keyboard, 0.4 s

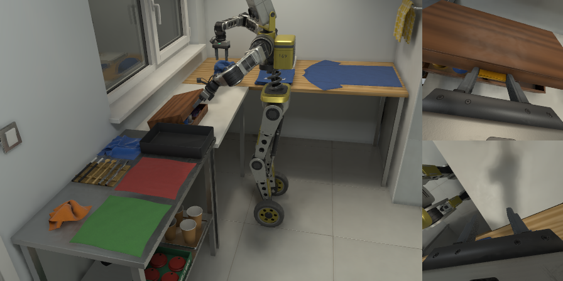R 36 676 2391, 0 100 0, -87 0 50, 60. L -129 821 1983, -65 73 19, 29 0 96, 60. Base. Camera 959, -3 48 88, 100 5 0

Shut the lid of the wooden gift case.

L> d7 f24 s2 j1 x6
